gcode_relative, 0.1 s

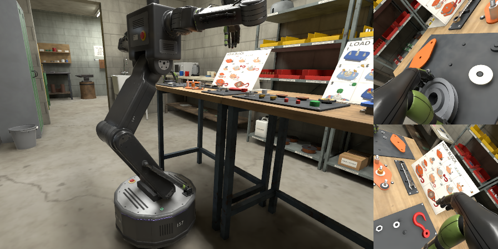R 356 -230 1126, 0 0 -100, 89 45 0, 96, tips 15 -12 123, 21 106 124, 4 106 125, -13 107 122, -28 104 102. L 457 471 892, 4 -1 -100, -82 57 -4, 92, tips 16 8 124, 21 -98 125, 4 -100 125, -13 -96 121, -28 -94 108. Base. Camera -593 -1010 996, 62 74 -26, 77 -64 1

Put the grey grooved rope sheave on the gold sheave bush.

T2 G91 G1 X0.0 Y0.0 Z0.0 A0.0 B0.0 C0.0 S77.3
